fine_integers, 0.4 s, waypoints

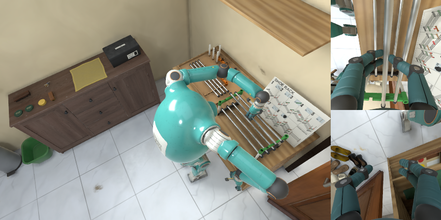R 124 -393 636, -1 2 -100, 34 94 2, 59, tips 0 -39 145, 12 37 146, -12 37 146. L 409 -138 922, 0 4 -100, 100 -1 0, 8, tips 0 13 144, 12 -12 146, -12 -12 146. Base. Camera -267 -527 2115, 14 53 -84, 88 -46 -14
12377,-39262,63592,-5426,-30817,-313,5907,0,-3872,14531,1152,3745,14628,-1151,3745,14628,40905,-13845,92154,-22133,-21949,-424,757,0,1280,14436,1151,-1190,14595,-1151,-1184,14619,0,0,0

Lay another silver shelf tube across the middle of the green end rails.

12355,-39258,63619,-5394,-30819,-333,5965,0,-3900,14534,1152,3780,14632,-1152,3780,14632,40893,-13780,91203,-22119,-21858,-438,0,0,-1015,13198,1152,716,13731,-1152,735,13758,-4,-1,-3
